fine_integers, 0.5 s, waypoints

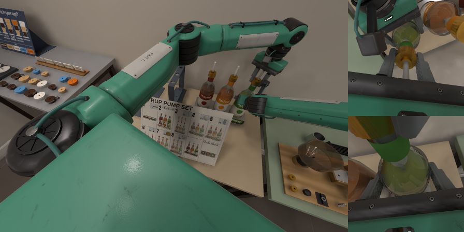R 737 -5 169, 74 22 -63, 28 -96 0, 82. L 737 -5 293, 0 0 -100, 37 93 0, 36. Base. Head 35 54. Camera 116 41 686, 47 33 -82, 57 -82 0
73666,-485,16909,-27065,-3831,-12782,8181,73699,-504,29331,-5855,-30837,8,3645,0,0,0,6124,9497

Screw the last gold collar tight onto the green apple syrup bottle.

73642,-483,16902,-27052,-3842,-12789,7180,73706,-527,29316,-7415,-30558,105,4644,-5,5,3,6116,9494
